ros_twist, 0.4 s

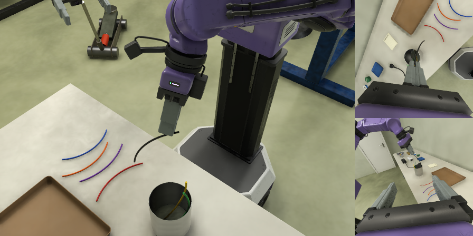R 439 -204 299, 34 91 -26, 94 -35 0, 94. L 577 169 261, 37 1 -93, -85 -41 -34, 3. Camera 892 449 742, -53 -43 -74, -63 78 0

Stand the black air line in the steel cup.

right_twist: {linear: {x: 0.000, y: 0.000, z: 0.000}, angular: {x: 0.00, y: 0.00, z: 0.00}}
right_gripper: {position: 0.094}
left_twist: {linear: {x: 0.032, y: 0.059, z: 0.036}, angular: {x: 0.47, y: 0.07, z: -0.53}}
left_gripper: {position: 0.005}
